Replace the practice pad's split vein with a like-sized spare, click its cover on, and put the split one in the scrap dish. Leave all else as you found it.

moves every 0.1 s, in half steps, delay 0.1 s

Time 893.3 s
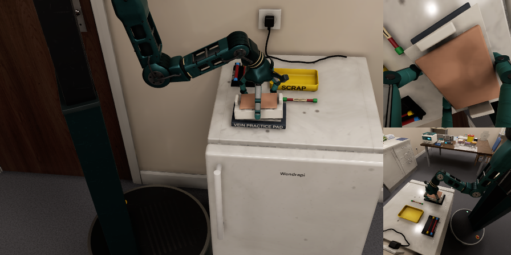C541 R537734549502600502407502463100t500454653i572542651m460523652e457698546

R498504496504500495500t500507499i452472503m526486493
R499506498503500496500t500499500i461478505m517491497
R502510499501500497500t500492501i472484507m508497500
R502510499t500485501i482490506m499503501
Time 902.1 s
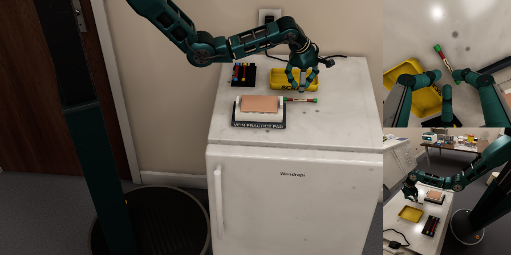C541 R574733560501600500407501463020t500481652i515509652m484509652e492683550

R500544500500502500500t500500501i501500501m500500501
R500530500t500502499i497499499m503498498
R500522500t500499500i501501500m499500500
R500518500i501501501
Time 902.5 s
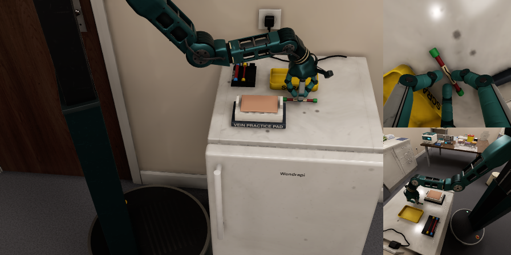C541 R574742560500600500407500464017t500483652i514508652m485509651e492683550

Rt500499501m499501501
R500502500
Rt500502499i498499499m502499499
Rt500501500i501500500m500500501
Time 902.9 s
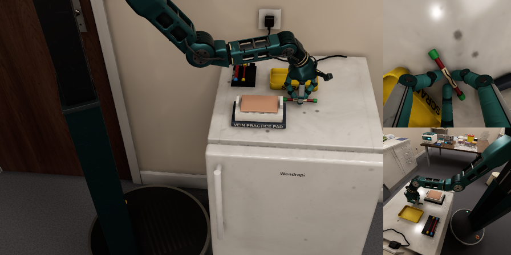C541 R574744561501600500407501464020t500481652i515509652m484509652e492683550

hold
Rt500499501i502501501
Rt500502500i499499500m501499500
Rt500505500i496498500m504498500
hold
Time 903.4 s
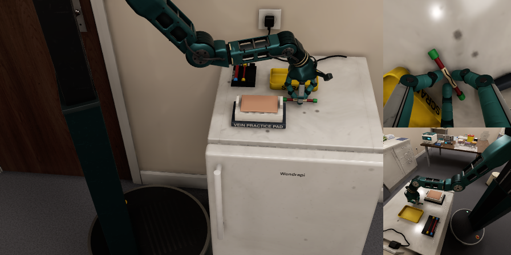C541 R574744561500600500407501464015t500485652i514508652m486508652e492683550

Rt500504500i496498500m504498500
Rt500502499i497498499m502499499
Rt500502498i496498497m504498497
Rt500504498i494496497m505497497
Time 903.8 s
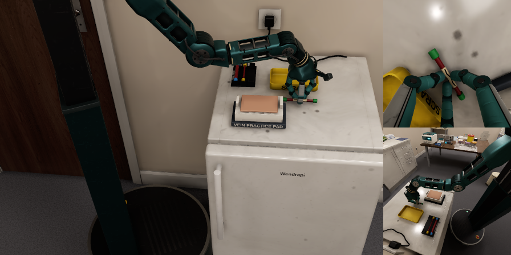C541 R574744560500600500407500464011t500487652i513508652m489507652e492683550

hold
R500498500
R500482500
R499462503
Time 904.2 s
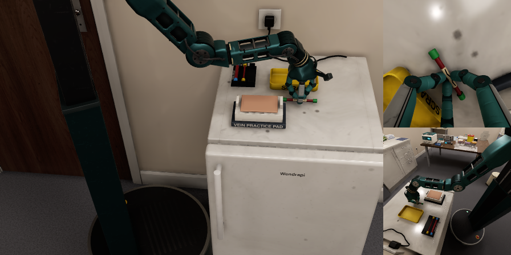C541 R574742560500600500407500464008t500489651i513508653m490506651e492683550

R498446517500496500500
R496442536500492500500
R495458564500488500500
R492482585500484500500
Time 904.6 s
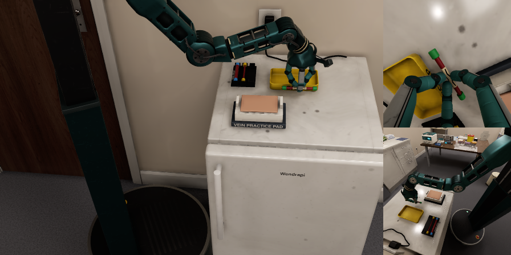C541 R573732568501600500409501459008t500489651i513508653m491505651e492683553

R491494590500482500500
R491498583500482500500
R493500565500486500500
R495500543500490500500
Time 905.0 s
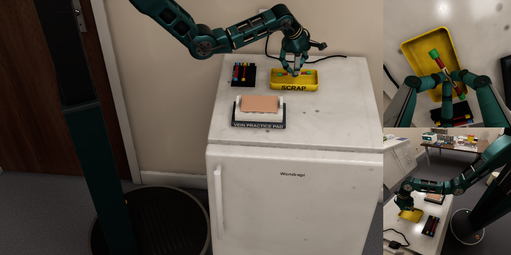C541 R571731586501600500415500448008t500489651i513508653m491505651e493682560

R498498522
hold
hold
hold
R498518501
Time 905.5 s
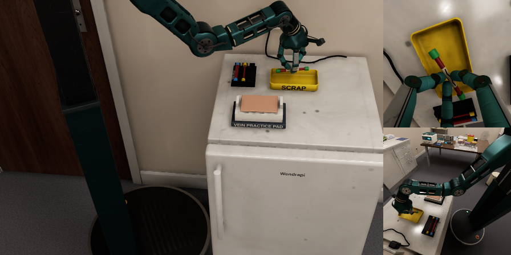C541 R571731589501600500416500446008t500489651i513508653m491505651e493681561

R498536501501500502500
R498542501
R500540500
R500534500
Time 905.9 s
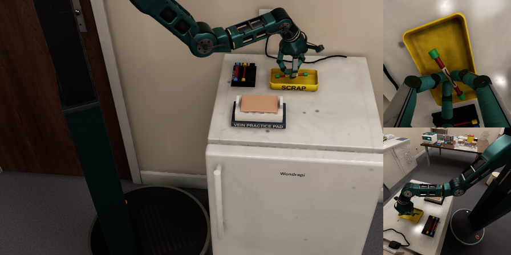C541 R571739589500600500416500446008t500489651i513508653m491505651e493681561

R500522500
R500510500
hold
hold
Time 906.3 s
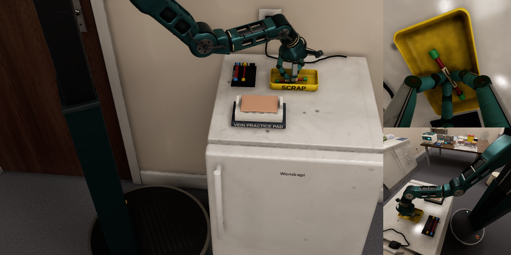C541 R571742589500600500416500446008t500489651i513508653m491505651e493681561

hold
Ri495497497m502499499
R500498500t500498500i498499498m499501500
R500496500t500495501i501500500m495503502
R500494500t500494501i502501500m494503502
R500488500t500495501m495503501
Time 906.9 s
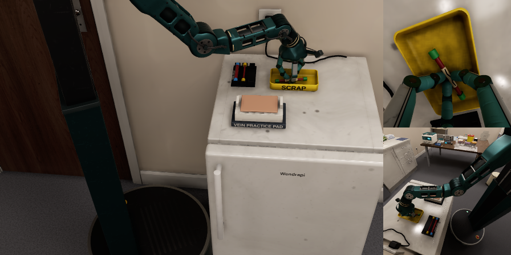C541 R571742589500600500416500446013t500486652i514508652m488507652e493681561

R499478498
R500464500t500499500
R500456500
R500456500
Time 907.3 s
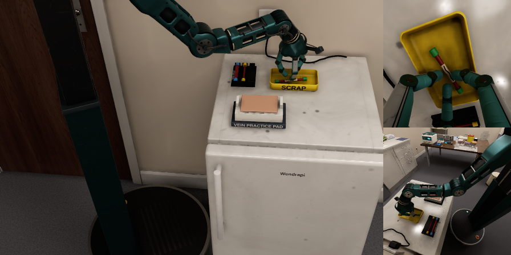C541 R571736589500600500416500446019t500482653i515509652m484509652e493681561

R500466500
R500482500
R500494500
hold
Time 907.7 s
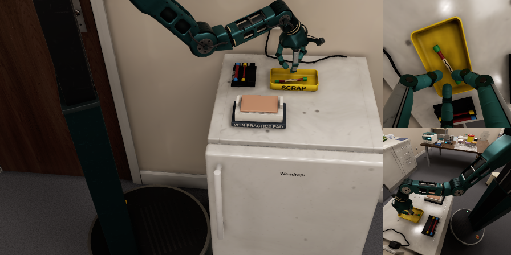C541 R571730589500600500416500446019t500482652i515509652m484509652e493681561

hold
R499482498t500497500i503502500m498501500
R494460497t500491500i507504500m493504500
R478444491t500487500i512507500m488507500
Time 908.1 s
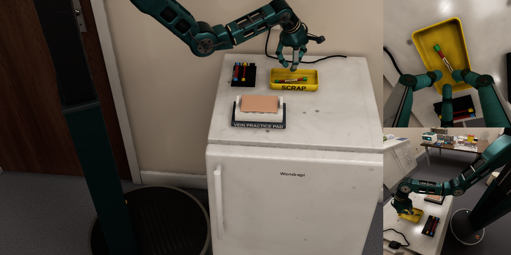C541 R570725588500600500416500446026t500478653i518510652m482510652e493681561

R460440487t500484500i514508500m485508500
R449442484t500483500i516509500m484509500
R446450483t500483500i516509500m485509500
R457464486t500489500
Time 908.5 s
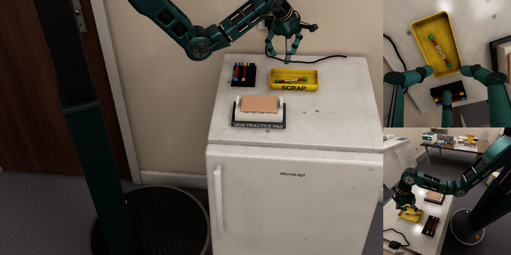C541 R560713585501600501416501446067t500457653i536521653m464521652e488685560

R472476490
R487490496i502501500
hold
R500500500
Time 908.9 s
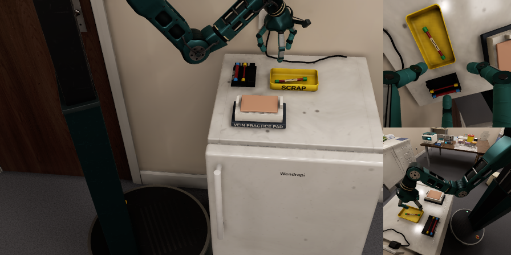C541 R556710584500600500416500446079t500452653i542524652m459524652e487686559

hold
hold
hold
hold
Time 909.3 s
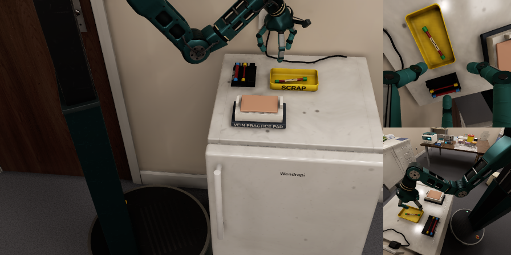C541 R556710584500600500416500446079t500452653i542524652m459524652e487686559

hold
hold
hold
hold
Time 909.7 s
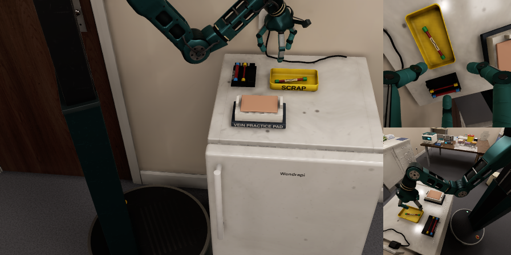C541 R556710584500600500416500446079t500452653i542524652m459524652e487686559

done
